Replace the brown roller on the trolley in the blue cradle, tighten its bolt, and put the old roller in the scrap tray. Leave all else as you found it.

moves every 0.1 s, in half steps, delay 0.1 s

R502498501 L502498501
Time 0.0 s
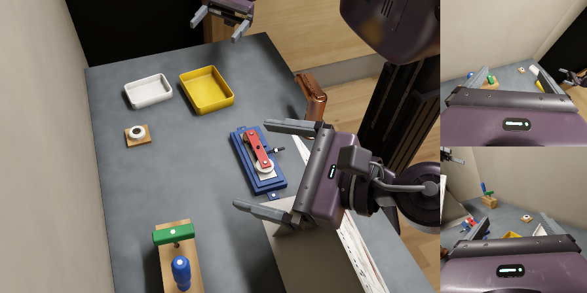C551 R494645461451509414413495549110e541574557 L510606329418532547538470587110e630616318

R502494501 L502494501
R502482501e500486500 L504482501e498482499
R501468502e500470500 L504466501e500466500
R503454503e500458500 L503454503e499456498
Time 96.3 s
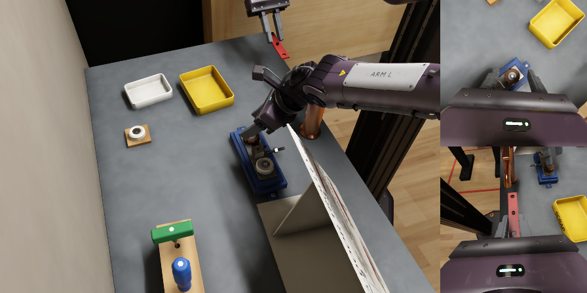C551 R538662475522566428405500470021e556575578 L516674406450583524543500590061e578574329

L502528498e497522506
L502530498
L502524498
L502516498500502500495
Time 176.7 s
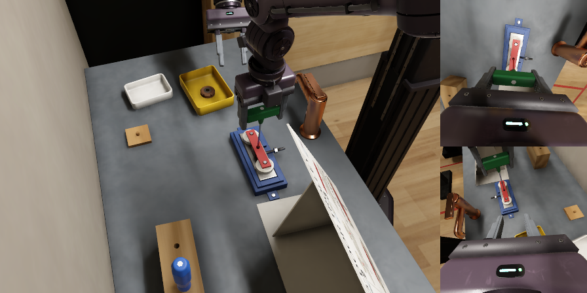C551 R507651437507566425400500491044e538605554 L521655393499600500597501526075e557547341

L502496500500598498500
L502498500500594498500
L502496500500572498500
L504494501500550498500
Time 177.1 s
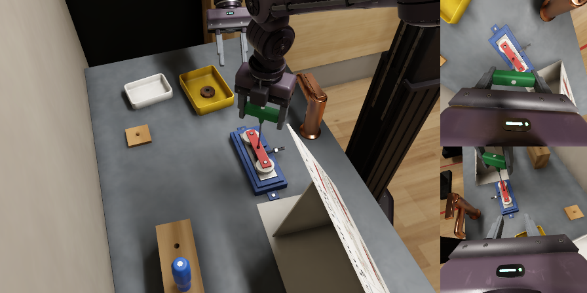C551 R507651437507566425400500491044e539605554 L521655393500600500588500452075e557545342

L504492501500538500500
L502492500500534500500
L502496500500520500500
L502498500
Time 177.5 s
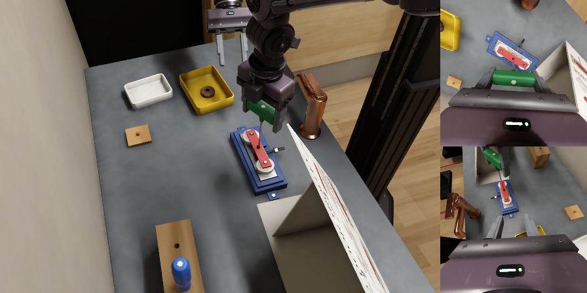C551 R507651437507566425400500491044e539605554 L521654393500600500568500426075e557543343

hold
hold
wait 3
L502502500
L502504500
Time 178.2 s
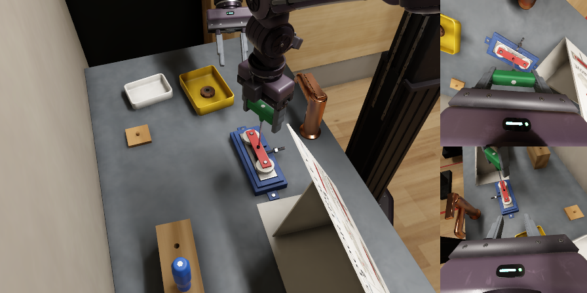C551 R507651437507566425400500491044e539605554 L521654394500600500566500425075e556543343

L502504500
L502504500
L502504500
L502506500
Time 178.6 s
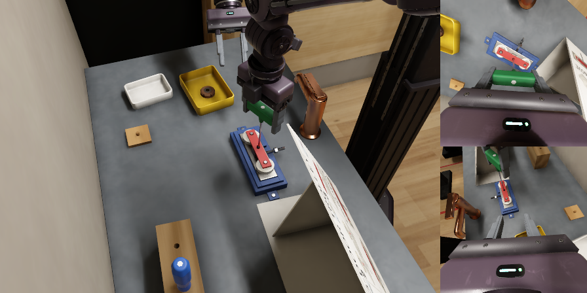C551 R507651437507566425400500491044e539605554 L521655394501600500566500425075e556543343

hold
hold
L502500498500490502500
L502496498500480502500
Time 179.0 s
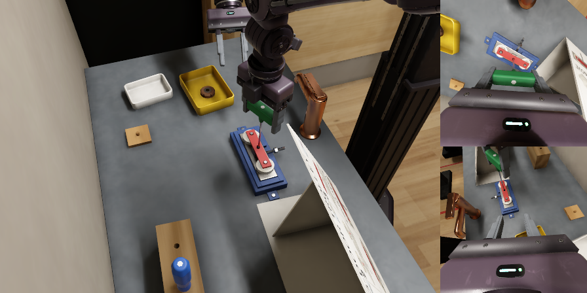C551 R507651437507566425400500491044e538605554 L521655394501600500566500425075e556543343

L502496500500468500500
L504496501500454500500
L504496501500428500500
L504498501500404500500
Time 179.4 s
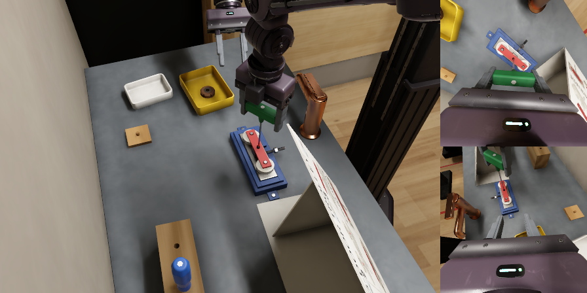C551 R507651437507566425400500491044e539605554 L521654393500600500586500449075e557546342

L502498500500392502500
L504498501500390502500e503516494
L504498501500390500500
L502500502500390500500
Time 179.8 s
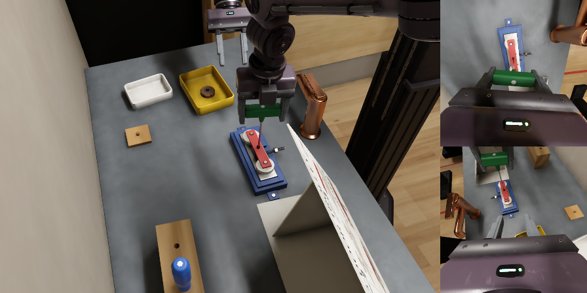C551 R507651437507566425400500491044e539605554 L521654394500600500596500527075e558550340

L502500502500390500500
L504498503500390500500e501514496
L502498500500390502500
L502498500500390502500
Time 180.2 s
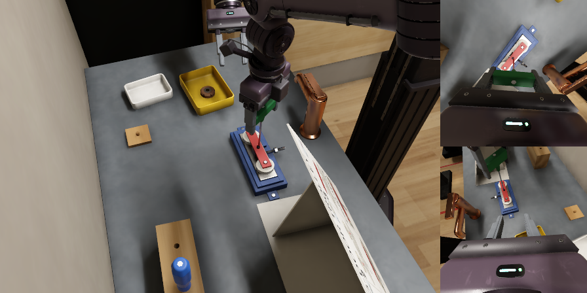C551 R507651437507566425400500491044e539605554 L521654394500600500545500589075e559554339

L502500500500390500500
L500498502500390500500e498510500
L502498502500392500500
L502498500500390500500
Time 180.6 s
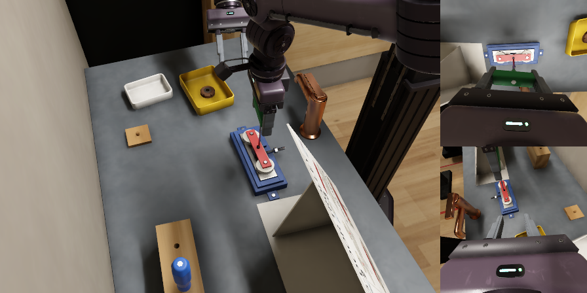C551 R507651437507566425400500491044e539605554 L521654394500600500464500593075e559557338

L502500500500390500500
Re496502497 L500498500500390500500e500512500
L502498500500390500500e498494502
L502498500500390500500e495492505
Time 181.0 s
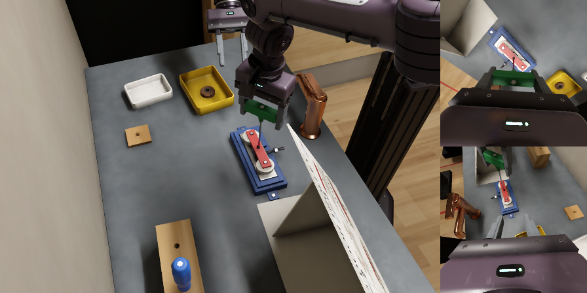C551 R507651437507566425400500491044e538605554 L521654394500600500407500536075e560559337

L502498500500390500500
L500498500500390500500e500504498
L502498498500390500500e498492502
L502500498500390500500
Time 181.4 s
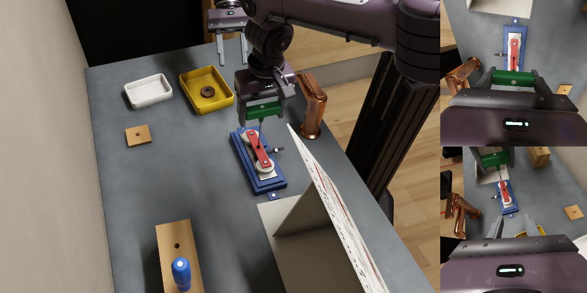C551 R507651437507566425400500491044e538605554 L521654394500600500411500455075e560558337

L502500500500390500500e500508500
L502498500500396500500e498498502
L504502501500422500500e493490507
L504506501500458500500
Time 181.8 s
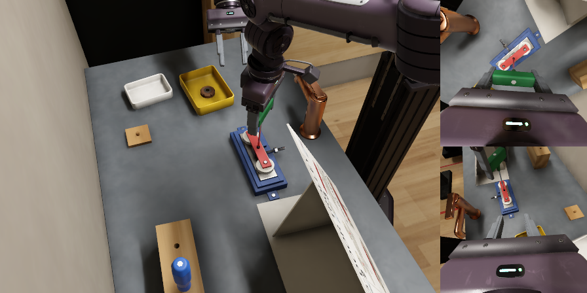C551 R507651437507566425400500491044e538605554 L521654394500600500462500408075e560559337

L502504500500522500500
L502500502500580500500e493486505
L502498502500604500500
L502498502500608500500
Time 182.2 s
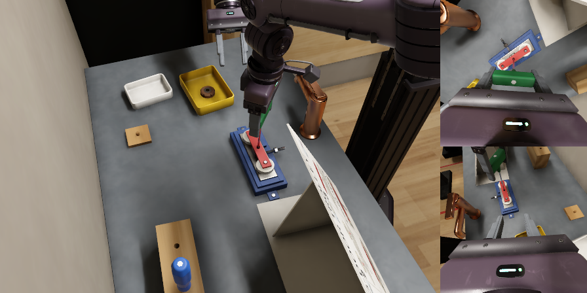C551 R507651437507566425400500491044e539605554 L521655394500600500443500418075e559556338

L502498502500610500500
L504496503500610500500
L504496503500610500500
L504496503500610500500
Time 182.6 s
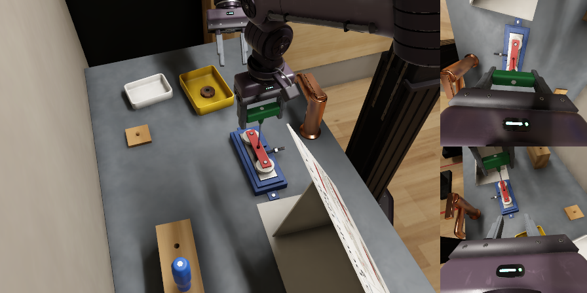C551 R507651437507566425400500491044e539605554 L521655394500600499401500486075e558554339

L504498503502610500500e497482506
L504498501502610500500
L504498503500610500500
L504498503500608500500e493484509
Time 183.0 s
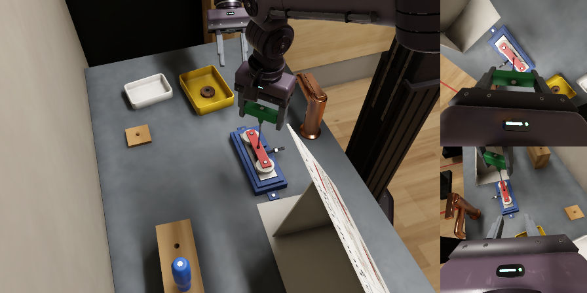C551 R507651437507566425400500491044e538605554 L521655394500600500423500564075e557550340

L504498503500610498500
L504498501500610498500e492480511
L504498501500610500500
L506498501502610500500e499496504
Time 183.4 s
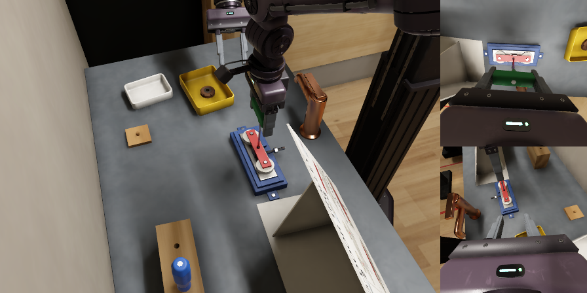C551 R507651437507566425400500491044e538605554 L521655394500600499496501600075e556546342

L504498501500610498500
L504498501500610498500e498500502
L504498501500608498500e501510496
L504498499500608498500
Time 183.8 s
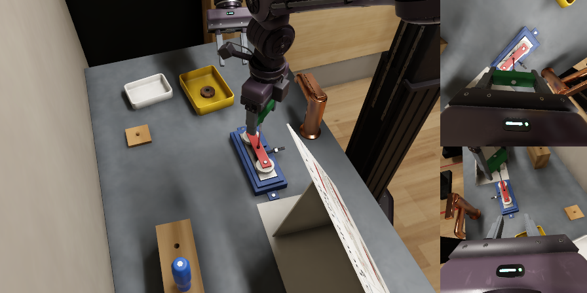C551 R507651437507566425400500491044e538605554 L521655394499600500571501570075e557546342

L504500499500610498500
L504500501500610498500e498500502
L502500500500610498500e498512500
L502502500500610498500
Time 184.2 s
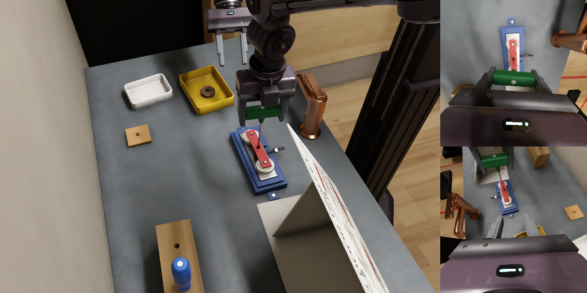C551 R507651437507566425400500491044e538605554 L521655394499600500600501505075e557545342

L502502500500610498500
L502500500500602500500
L504500501500564500500
hold
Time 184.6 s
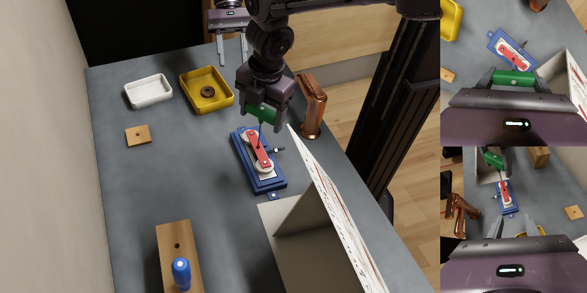C551 R507651437507566425400500491044e538605554 L521655393500600500574500432075e556544343

L504498501500504498500
hold
hold
L504496501500490498500
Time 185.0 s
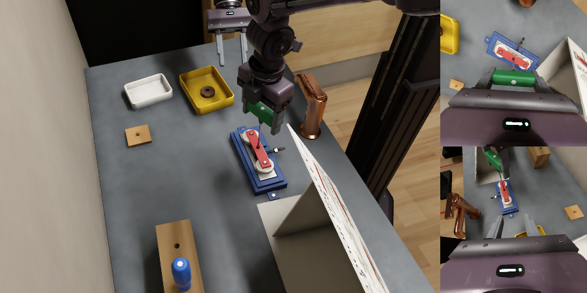C551 R507651437507566425400500491044e538605554 L521655393500600500565500424075e556543343

L504496501500478498500
L504496501500466500500
L504496501500454500500
L504496501502428498500
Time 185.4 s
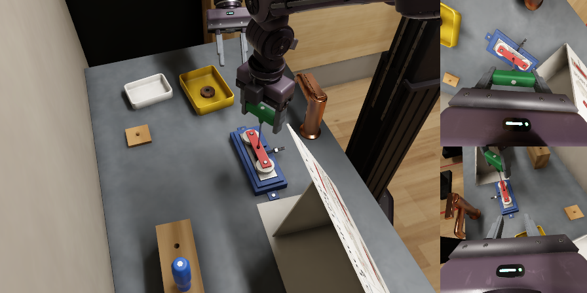C551 R507651437507566425400500491044e538605554 L521655394500600500579500439075e556545342

L504498501502404498500
L504498501500394500500
L504498501500390500500e501516496
L504500503500390500500
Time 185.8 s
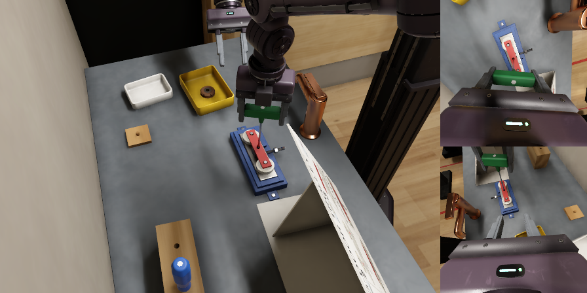C551 R507651437507566425400500491044e538605554 L521655394500600500600500506075e558549340

L504500503500390500500
L504498501502390500500
L504498501502390500500e505516493
L504500503502390498500
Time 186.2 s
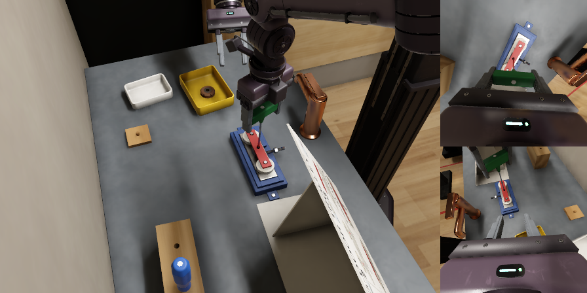C551 R507651437507566425400500491044e538605554 L521655394500600500562500578075e559553339

L504500503502390498500
L504498503502390498500e503514496
L504498503500390498500
L504498503500390498500
